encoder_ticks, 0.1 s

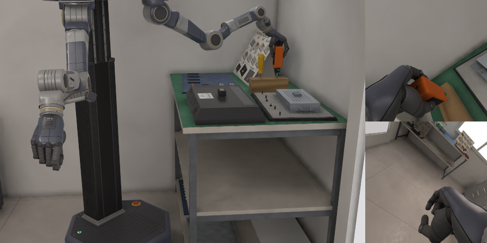R joints 42 49 6 52 -2 -64 -4, 533 -633 78, 0 0 -100, 73 -69 0, 4, tips 18 33 106, 18 61 108, 7 43 74, -10 40 66, -22 39 60. L joints 64 67 11 42 6 -75 -25, 382 785 189, 1 0 -100, -70 -71 0, 36, tips 15 -21 124, 24 -72 126, 6 -72 126, -11 -43 56, -22 -42 51. Torso joints 619. Base. Camera 1451 -1200 525, -62 72 -30, 76 65 -1
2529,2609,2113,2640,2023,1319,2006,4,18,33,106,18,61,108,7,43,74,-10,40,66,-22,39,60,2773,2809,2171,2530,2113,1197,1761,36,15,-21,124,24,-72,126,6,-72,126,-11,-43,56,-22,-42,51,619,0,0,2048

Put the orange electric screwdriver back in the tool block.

2530,2609,2114,2640,2023,1320,2005,5,18,33,106,18,61,107,7,44,74,-10,40,66,-21,39,60,2772,2803,2171,2527,2114,1205,1759,21,20,-60,109,21,-50,119,5,-51,118,-11,-43,56,-22,-41,52,619,0,0,2048
